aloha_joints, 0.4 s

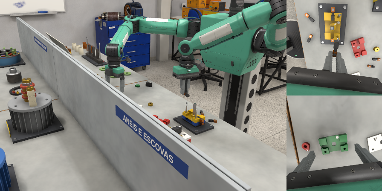R joints 96 51 -107 90 -86 77 -146, 638 -341 61, 0 1 -100, -7 100 0, 110. L joints 124 20 -128 105 -63 60 139, 545 76 143, 1 0 -100, 95 -32 1, 11. Torso joints 567. Base. Camera 1447 793 622, -61 -68 -40, -74 67 1
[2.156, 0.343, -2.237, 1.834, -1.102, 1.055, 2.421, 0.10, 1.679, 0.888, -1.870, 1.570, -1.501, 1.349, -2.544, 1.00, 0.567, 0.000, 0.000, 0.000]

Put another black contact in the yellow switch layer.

[2.110, 0.328, -2.314, 1.866, -1.168, 0.953, 2.607, 0.00, 1.679, 0.888, -1.870, 1.571, -1.501, 1.349, -2.543, 1.00, 0.567, 0.000, 0.000, 0.000]
